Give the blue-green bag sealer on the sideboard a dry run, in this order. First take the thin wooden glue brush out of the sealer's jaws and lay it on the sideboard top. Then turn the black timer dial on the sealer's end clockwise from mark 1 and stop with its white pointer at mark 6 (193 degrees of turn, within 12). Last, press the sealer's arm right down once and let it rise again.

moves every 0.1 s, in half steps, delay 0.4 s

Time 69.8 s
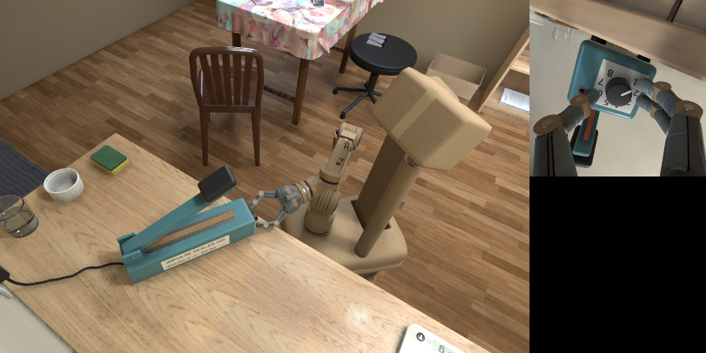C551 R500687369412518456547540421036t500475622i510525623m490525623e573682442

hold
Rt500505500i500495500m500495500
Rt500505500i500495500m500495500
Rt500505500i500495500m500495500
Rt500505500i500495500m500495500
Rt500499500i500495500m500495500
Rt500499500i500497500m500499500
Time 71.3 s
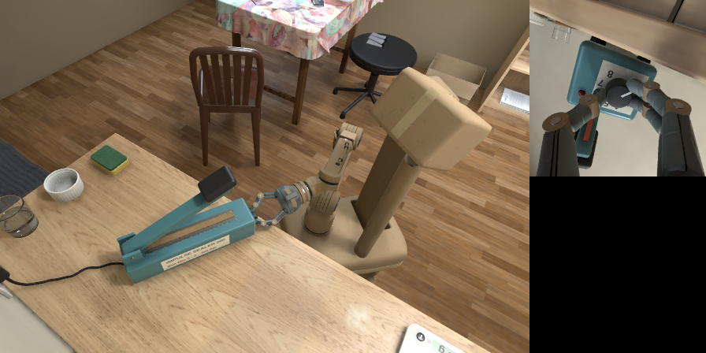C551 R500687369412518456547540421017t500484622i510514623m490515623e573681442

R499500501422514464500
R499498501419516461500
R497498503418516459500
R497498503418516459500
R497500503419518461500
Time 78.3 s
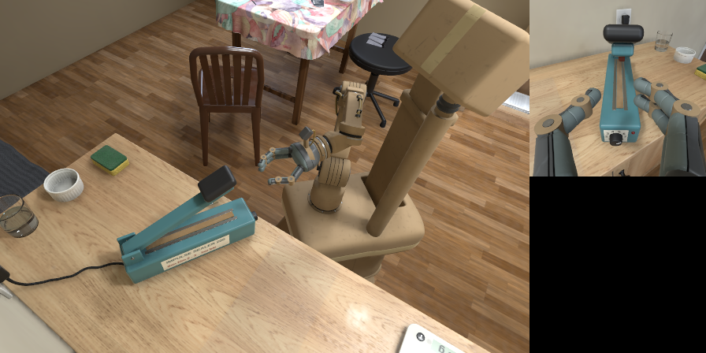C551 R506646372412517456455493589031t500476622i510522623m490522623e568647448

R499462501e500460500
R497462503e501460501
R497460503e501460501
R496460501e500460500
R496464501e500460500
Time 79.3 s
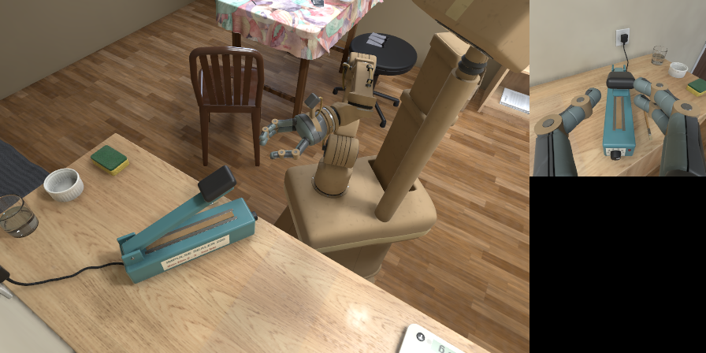C551 R506624372412517456455493589031t500476622i510522623m490522623e568624448

hold
hold
R494500500503500497500
R492500497506500495500
R485502492510500490500
R478504491516500488500
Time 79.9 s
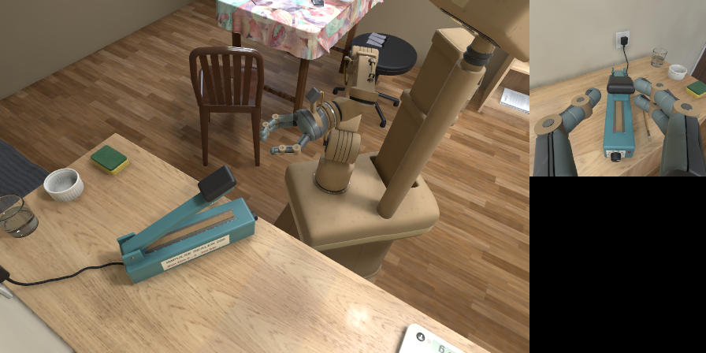C551 R506622372412517456455493589031t500476622i510522623m490522623e568620448

R471504486519500482500
R464504482522500477500
R460508480522498474500
R458510479519496474500
R457510480518494472500
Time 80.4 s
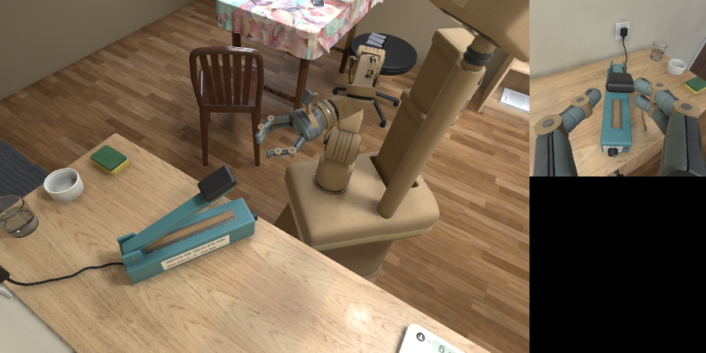C551 R503622370413527458454489588031t500476622i510522623m490522623e571617443

R455512482518492472500
R454514483516490474500
R452514484514488474500
R454514486514486474500
R456516489513486476500
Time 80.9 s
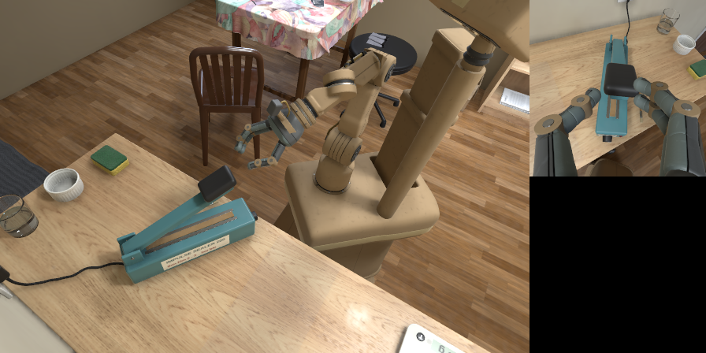C551 R493625364424555465449483584031t500476622i510522623m490522623e568609424

R462516492509486480500
R466514493506488486500
R476510495503492492500
R484506498502496496500
R493502501501498499500
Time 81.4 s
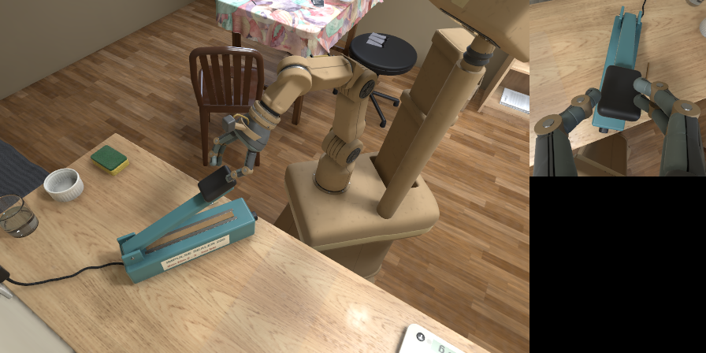C551 R481630360445577467436486576031t500476622i510522623m490522623e551608408

hold
hold
hold
hold
R500504503t500504500i500496500m500495499
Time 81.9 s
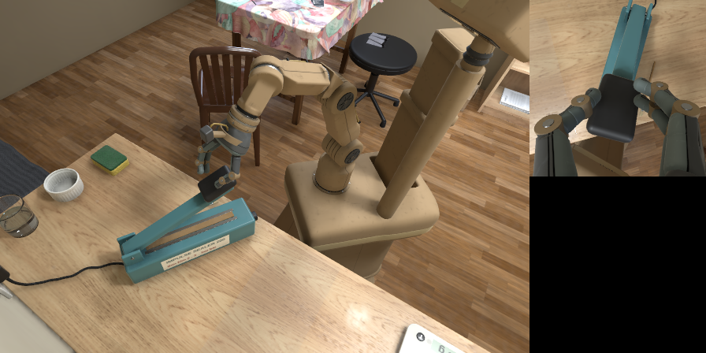C551 R476633358455583467430490570031t500476622i510522623m490522623e541611402

R503510503m500495499
R510522505m500496500
R515534508t500502500m500498500
R521546511t500509497i500493498m500493498
R524556511t500501500i500499500m500499500
R522562512t500507498i500494498m500494498
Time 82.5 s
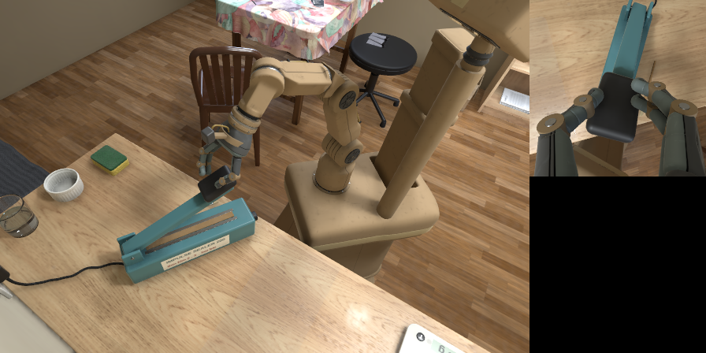C551 R477635358454583467430489570025t500479622i510519623m490519623e543611403

R522566512t500497502i500503501m500501501
R518564510
R514558509
R510546507
R505536506
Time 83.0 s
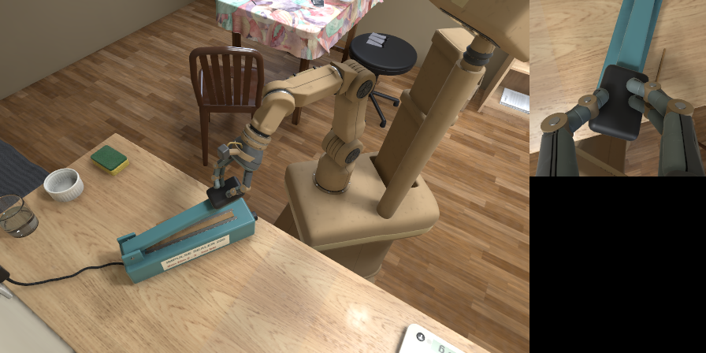C551 R483649361454582467430489570016t500485620i510514622m490517622e552608409

R501526504
R500518503m500500501
hold
hold
Rt500499500
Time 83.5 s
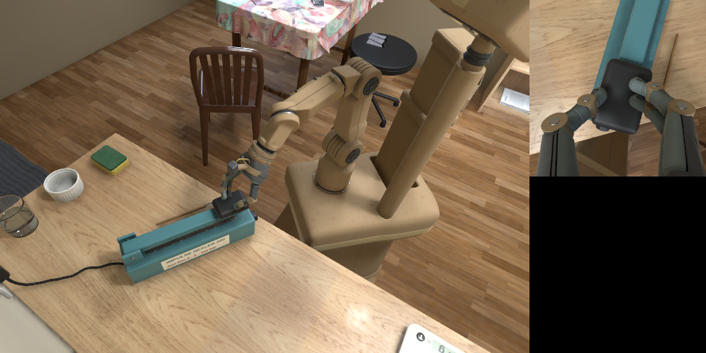C551 R486660362453582467430489570021t500482622i510518623m490518623e556607411

hold
Rm500500502
R496504501
R493492501t500499500
R487470498
R482450495
R473436492
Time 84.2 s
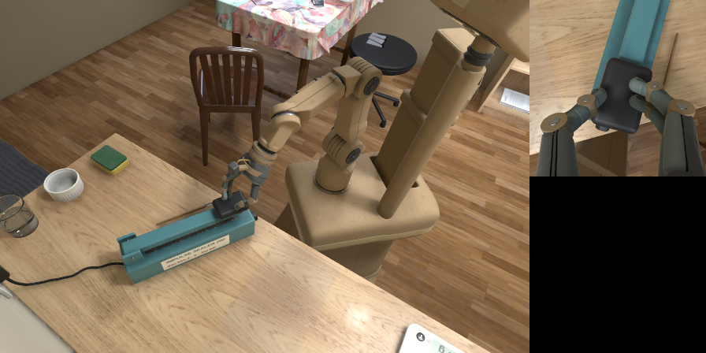C551 R486661362453582467430488570022t500482622i510518623m490518623e556607411

R471426489m500502501
R475422491m500503501
R486420497m500503501
R507422507m500503501
R526428516m500501500
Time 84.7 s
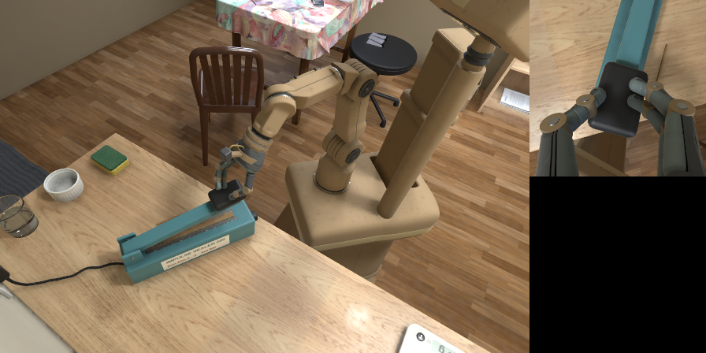C551 R483647361454583467430489570021t500481622i510518623m490516623e553608410

R545434524m500499499
R559442530
R560452531
R552462528
R535474519
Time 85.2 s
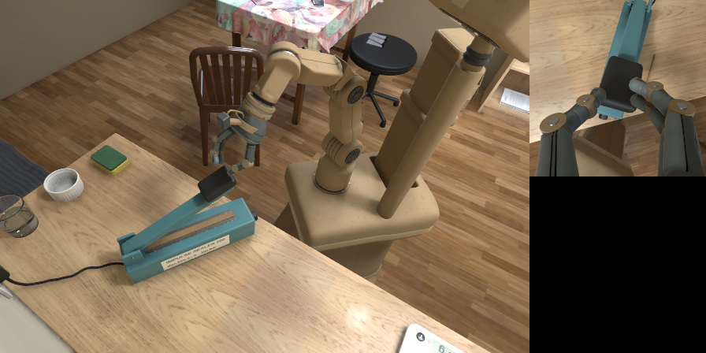C551 R485626362454583467430489570023t500481622i510518623m490519624e547609406

R522486512
R510494507
hold
hold
hold
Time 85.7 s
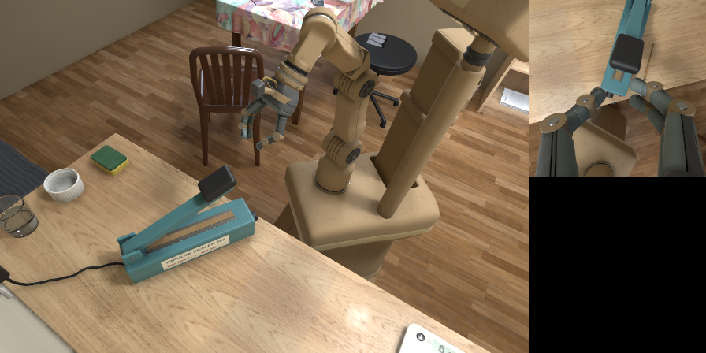C551 R498616369454582467430489570022t500481622i510518623m490518623e553608409

Rt500494500i500506500m500506500
Rt500489500i500512500m500512500
Rt500484500i500516500m500516500
Rt500488500
hold
hold
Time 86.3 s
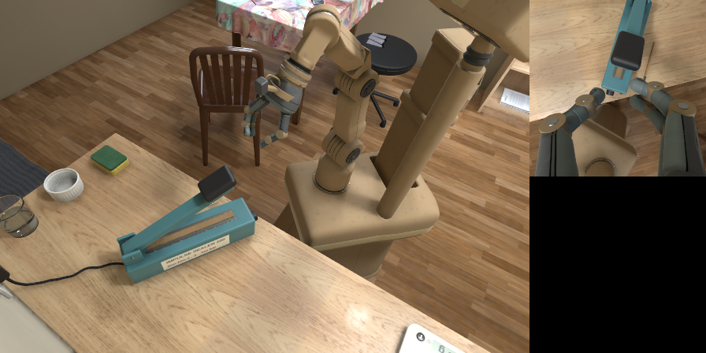C551 R499615369454583467430489570027t500479622i510520623m490520623e554608410

hold
hold
hold
hold
hold
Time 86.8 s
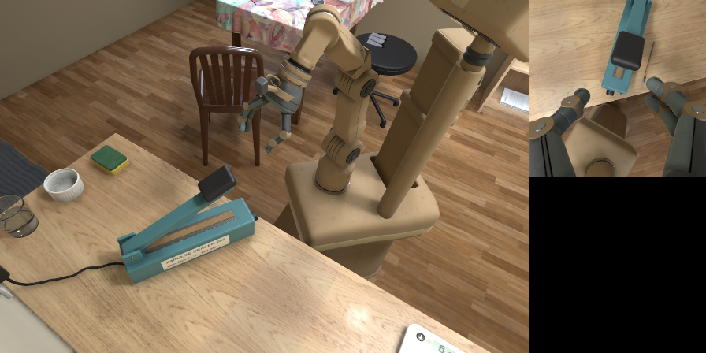C551 R499615369454583467430489570054t500465622i510534623m490534623e554608410

hold
hold
hold
hold
hold
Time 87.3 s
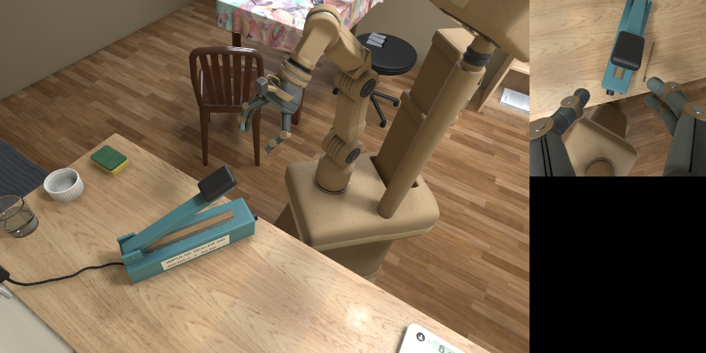C551 R499615369454583467430489570054t500465622i510534623m490534623e554608410

done
